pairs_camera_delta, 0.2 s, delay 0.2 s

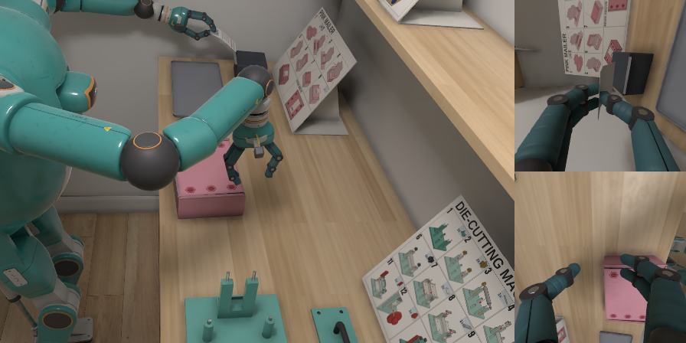R -11 5 1160, -2 77 64, -98 12 -18, 58, tips 0 -38 145, 12 37 146, -12 37 147. L -160 -491 1770, 93 24 29, -37 74 57, 0, tips 0 5 144, 12 -6 146, -12 -6 146. Base. Camera 1723, 13 -78 -62

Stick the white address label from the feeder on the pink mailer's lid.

R: position x=+0 y=+0 z=+0 grip=+1 thumb thumb_x=+0 thumb_y=-1 thumb_z=+0 index index_x=+0 index_y=+1 index_z=+0 middle middle_x=+0 middle_y=+0 middle_z=+0 | L: position x=+0 y=+1 z=+1 thumb thumb_x=+0 thumb_y=-18 thumb_z=-10 index index_x=+0 index_y=+16 index_z=-8 middle middle_x=+0 middle_y=+17 middle_z=-9 | base forward=-5 left=+0 turn_left=+0.0
